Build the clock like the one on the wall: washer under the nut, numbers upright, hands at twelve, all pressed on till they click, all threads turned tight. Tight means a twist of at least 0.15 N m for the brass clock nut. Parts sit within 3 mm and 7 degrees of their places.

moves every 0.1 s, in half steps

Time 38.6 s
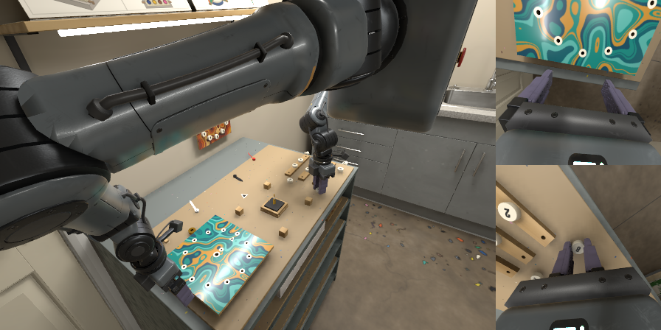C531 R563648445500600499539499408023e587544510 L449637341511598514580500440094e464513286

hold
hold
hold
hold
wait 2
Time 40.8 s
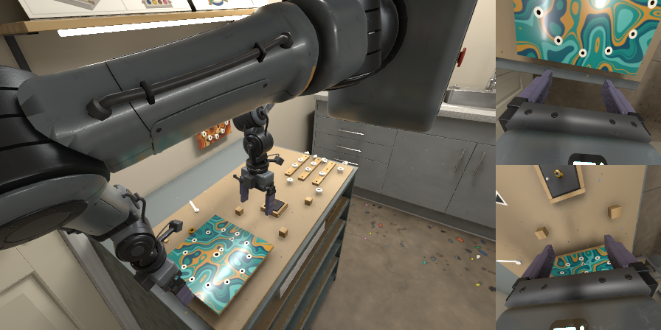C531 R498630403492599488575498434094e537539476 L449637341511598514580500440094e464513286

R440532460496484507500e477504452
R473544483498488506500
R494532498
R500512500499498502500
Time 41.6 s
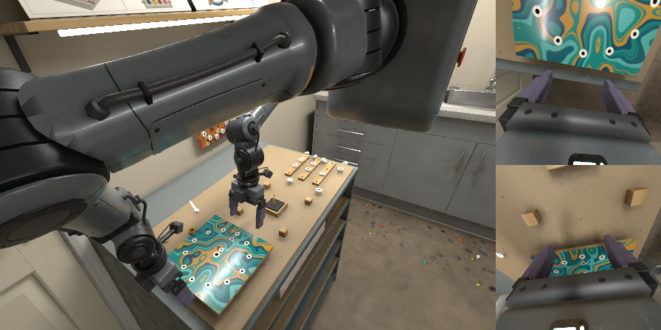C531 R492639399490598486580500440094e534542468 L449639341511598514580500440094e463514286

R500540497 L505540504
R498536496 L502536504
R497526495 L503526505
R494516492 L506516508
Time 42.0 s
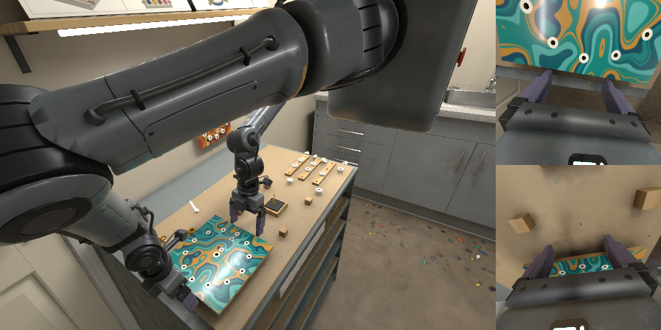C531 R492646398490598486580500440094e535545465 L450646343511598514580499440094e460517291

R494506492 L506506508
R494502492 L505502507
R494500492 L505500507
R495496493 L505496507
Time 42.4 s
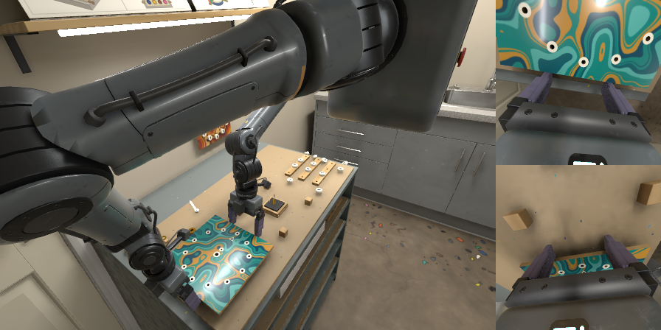C531 R490647397490599486580500440094e535546462 L451647343510599513580500440094e460518292

R497480497500498500500 L511482509502498501500
R496464505500494500500 L517464511502494501500
R495456522499484502500 L534458518503484500500
R497458541497474500500e500458550 L554460526501474498500
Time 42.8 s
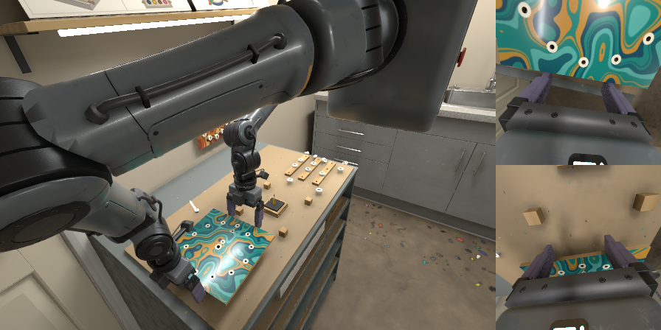C531 R491640401492599486585500448094e534542466 L456640345508599514585500448094e462516288

R499466551497468500500 L571468533503468497500
R496474554496464502500 L577474538504464498500
R496478551496464502500 L582478539503464500500
R496480551499464502500 L581480544503464500500
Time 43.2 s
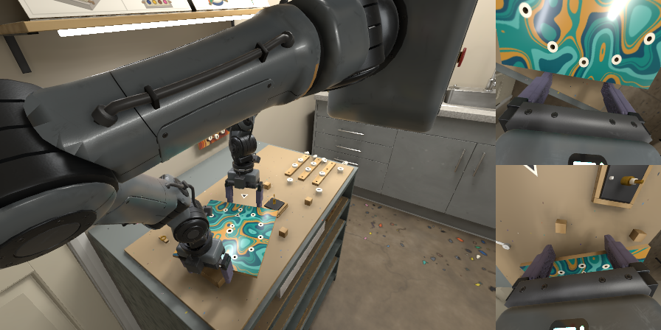C531 R491635415496599484596500473094e535534476 L472635351503599515596501473094e465515284

R496482546499464502500 L581482546504464498500
R495486543497464500500 L581486549504464498500
R497490541496464502500 L580490554504464498500
R496494539496464502500 L580492556504464498500
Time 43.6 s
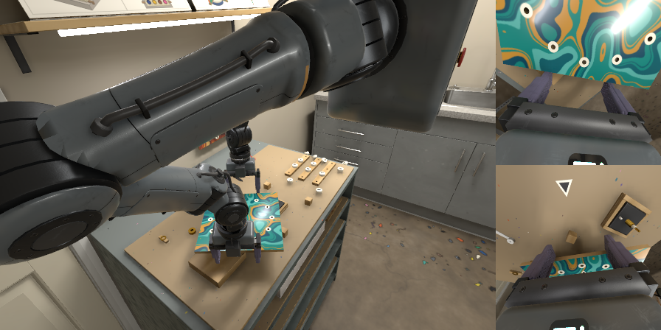C531 R490633426500599484600500501094e536528481 L490633360499599516600501501094e462520290

R497498534497464500500e498476509 L581496559504464498500
R496498530497464500500e495476503 L579498561503464500500
R498498527497464500500 L577496564503466500500
R500498526497466500500 L574496567504466498500e478568633
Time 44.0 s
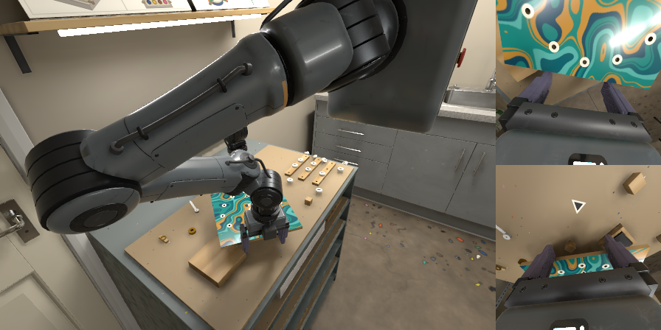C531 R489633435505599485596499528094e535523482 L507633371495599515596501529094e455533309

R502498520497468500500 L568498565504468498500e494568645
R502500517497470500500 L564498564503470500500
R504500514496470499500 L560498563503472500500
R505500512496472499500 L558496564504474501500e545562646
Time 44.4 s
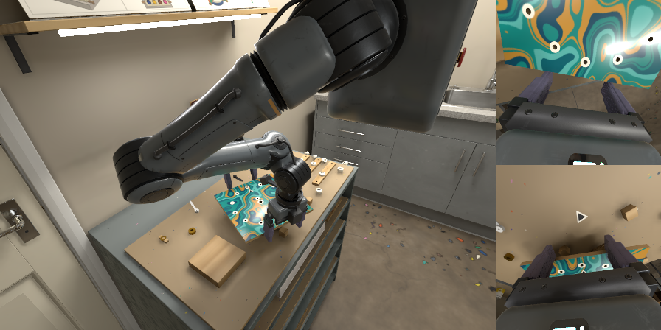C531 R489632440509599487586499550094e534520481 L522633382492599513586500550094e458550340

R505500509496474499500 L556496564503474503500e543522676
R506500508496472499500 L556496567503472503500e548478699
R506498508497472500500 L553496570503472503500e560454688
R511500506497472500500 L551498571503472503500e571456653
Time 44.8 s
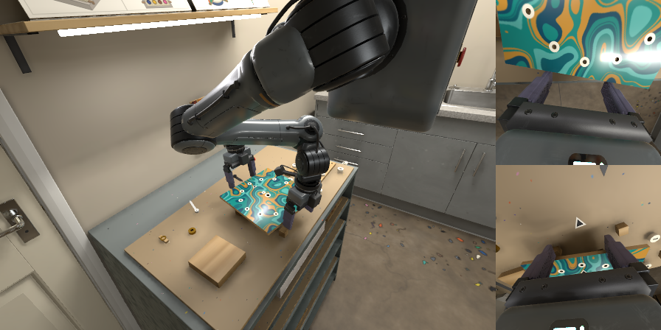C531 R489632444511599489573499568094e532517480 L534633395489599511573500569094e469549379

R513502503496470499500 L551498571503472503500e573466618
R514506502497476497500 L541502560503476503500e563470586
R514512499497484497500 L525510545503484503500e545472558
R509512495497490497500e503514500 L508510528503492503500e526478535
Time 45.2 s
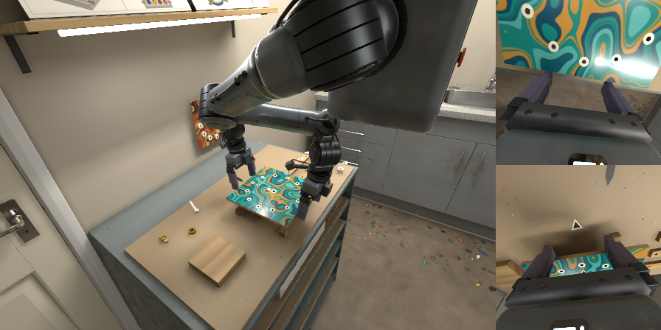C531 R491634446513599491561499579094e532516479 L543634405487599510560500580094e483543398

L498504514
L494500508
hold
hold
R506508492 L492506506e503492505
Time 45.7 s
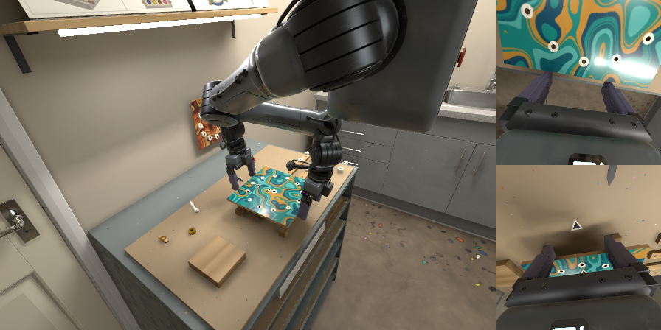C531 R491634446513599491560500580094e532517480 L544635406487599510560500580094e484542400

R505516491e503522497 L492514506500500503500e505490509
R505520491e507526498 L492520506
R508522494e501528496 L492520506
R506518492e501522496 L492516506
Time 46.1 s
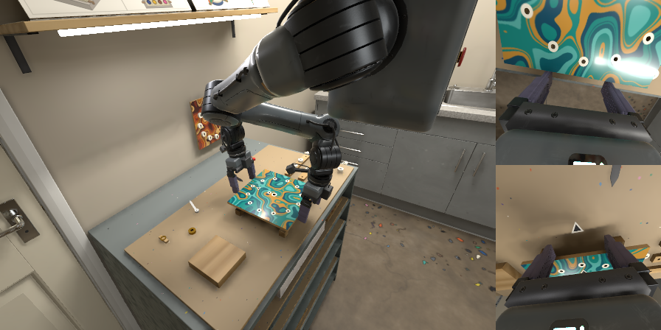C531 R491638446513599491560500580094e532522479 L544639406487599509559500581094e485542400

R506514492 L492512506
R506512492 L492510506
R508512494 L491512505
R506514492 L491514505
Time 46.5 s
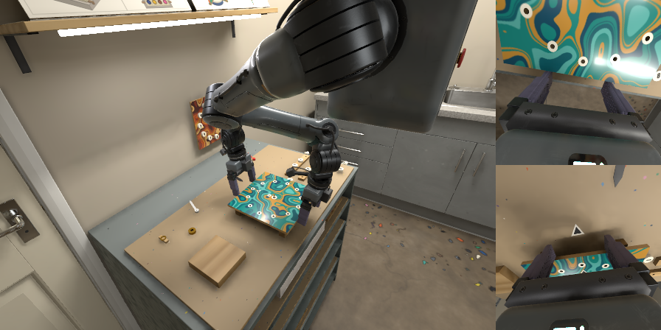C531 R490641446513599491560500580094e532524478 L544641406487599509559500580094e485543399

R508518494 L492516506
R508518494 L492516506
R508514494 L492514506
R506508492
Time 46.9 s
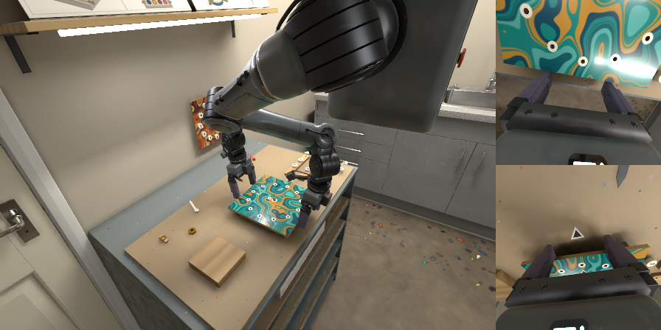C531 R491644446513599491560500580094e532527477 L544645406487599509560500580094e485545399

hold
hold
hold
R506506492 L491506505
R505512494 L492510506
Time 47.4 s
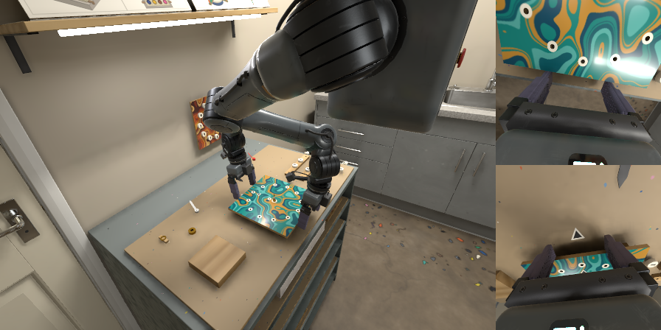C531 R490645446513599491560500580094e532527476 L544646406487599509560500580094e485546398

R503510497 L496506502
R498502499 L501502498503500503500
R495494503e503508500 L507496495
R492486509498500499460e505504507 L509486492500500500460
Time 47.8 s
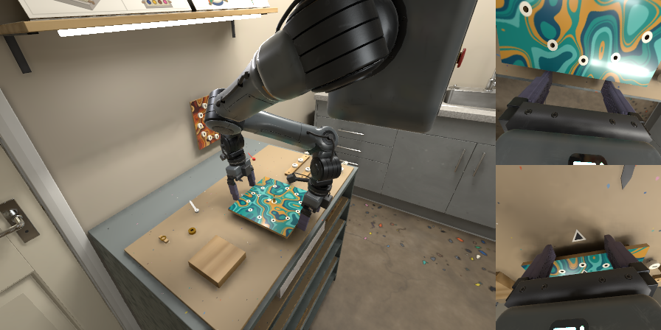C531 R490646446514599490560500580094e532529475 L544646405486599510560500580094e487546399

R501470511500500500460 L498470496500500500460
R512458510502500501460 L478458498500500500460
R542460527503500503500 L443464494498500499500
R575470544502500504500 L407480490497500497460
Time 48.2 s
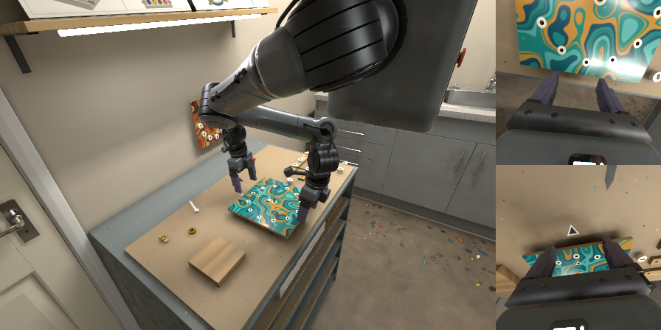C531 R494638449513599491560499580078e536524484 L539639404487599510560500580064e480541397

R591482553502500504460 L386492491497500495467
R599490553505500504472 L381498490497500495500
R600492552505500504500 L382500488e412462390
R602492556502500504500e595496574 L384500489498500496500e428468383
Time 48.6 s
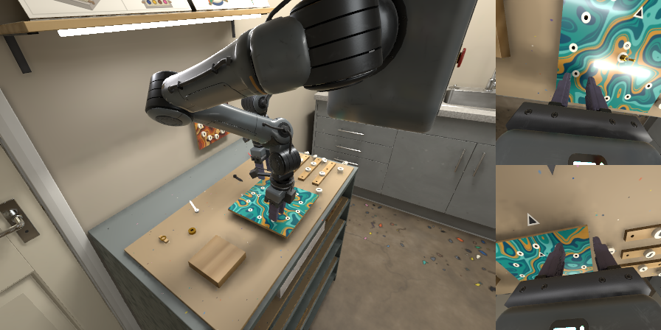C531 R515635461509599494560499580053e552518502 L514638402490599507560500580031e459531377

R600494557502500504500 L382502488497500495500e442478376
R600494555503500503500 L380502488e457476389
R599492553503500503500e614500551 L381502487497502497500
R599492556503500505500e632506545 L381500490497502497500
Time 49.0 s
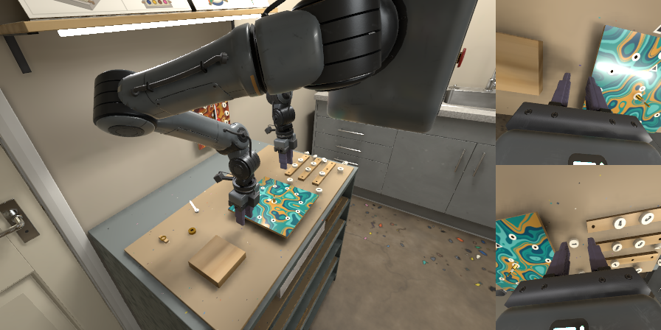C531 R537633473506600496560500580036e575518515 L487638399493600505560500580031e449524354

R602494559505500504500e639504533 L384500489498500496500e486486423
R599492556505500504500 L382500488498500496500e494496432
R597494552502500504500e640492510 L381502484495500496500
R590494551502500504500e638494497 L380500491497500497500
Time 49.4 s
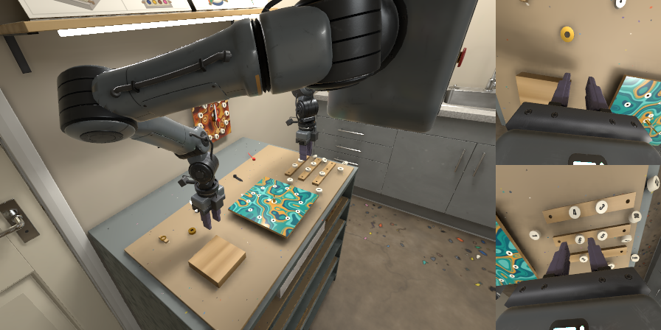C531 R558632485502600498560500580036e606517521 L461638397496600503560500580031e446521340

R573494540503500503500 L382500488497500497500
R549496528503500503500 L382500488497500497500
R524498515 L384500489497500497500
R508500506 L393502491
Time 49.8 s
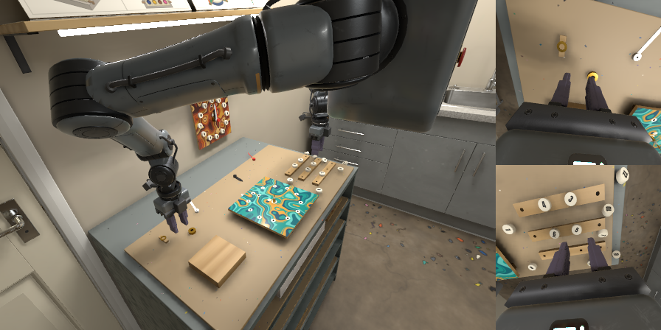C531 R570631492500600500560500580036e623515519 L436638394499600501560500580031e446519340

L418508492498500499500
L450514495500500497500
L477510499
L492502501
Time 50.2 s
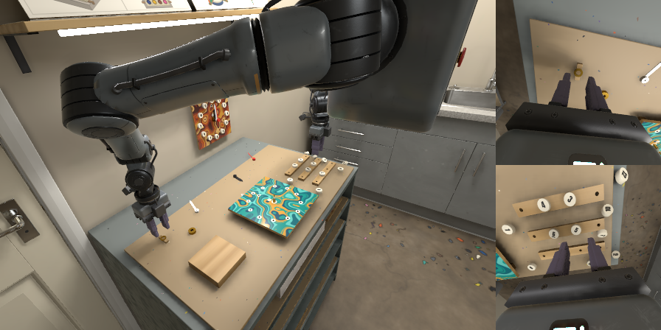C531 R570631492500600500560500580036e623515519 L423640393500600500560499580031e446521343

L498500499499500502500
hold
L502504501
L499520502
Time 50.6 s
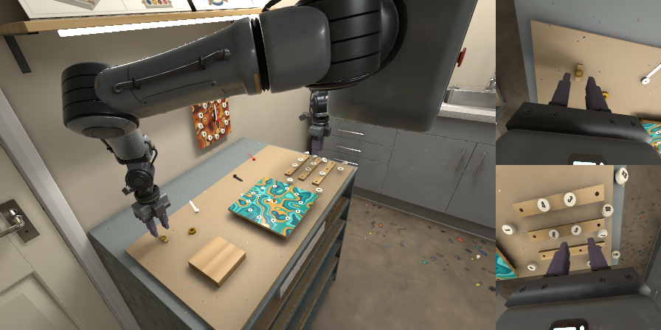C531 R570631492500600500560500580036e623515519 L423640393500600500560500580031e446521344

L500538500
L503542500
L502534501
L500520500
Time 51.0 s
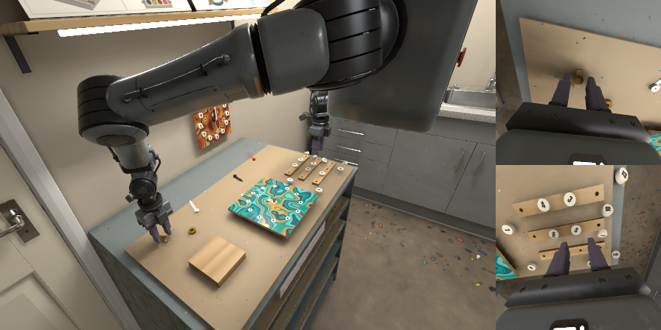C531 R570631492500600500560500580036e623515519 L423648393500600500560500580031e448526347

hold
hold
L498498499500500500469
hold
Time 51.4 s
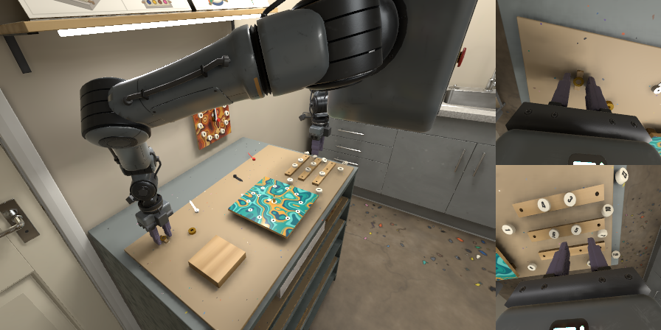C531 R570631492500600500560500580036e623515519 L423649393500600500560500580031e448527347

L500500500
hold
hold
hold
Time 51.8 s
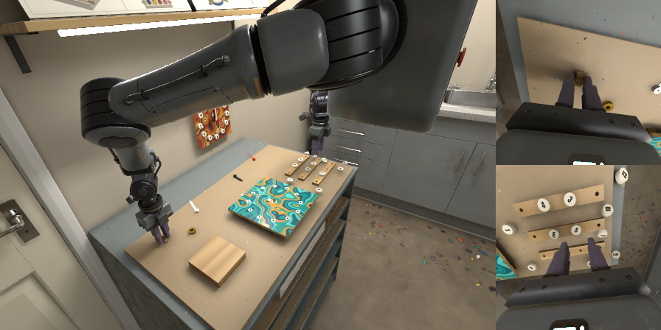C531 R570631492500600500560500580036e623515519 L423649393500600500560500580019e448527347

hold
hold
L509478505
L524458509
L559458520e492466485
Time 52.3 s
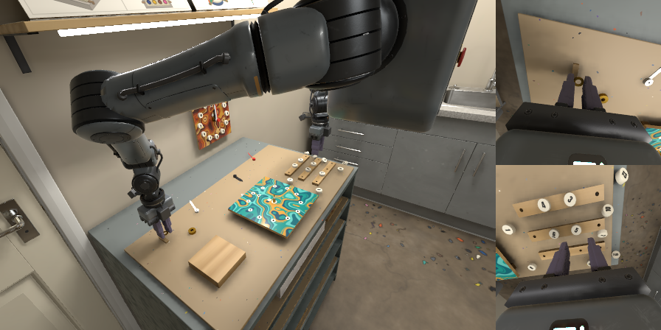C531 R570631492500600500560500580036e623515519 L426643395499600500560500580019e447524345

L594472531e495478496
L611480538e498488512
L615482541e502500520
L615482541e504506527
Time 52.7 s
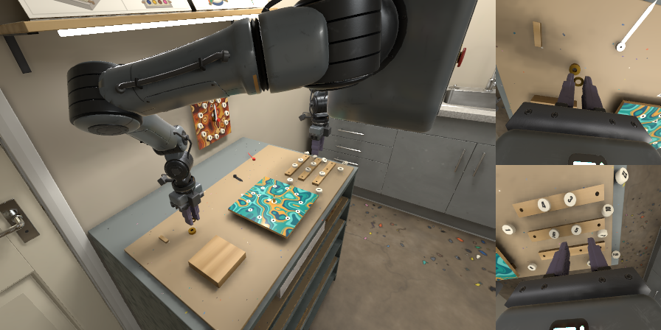C531 R570631492500600500560500580036e623515519 L451639403500600500560500580019e447521346

L616484539e506508536
L616484539e509510546
L615484541e512510554
L615484541
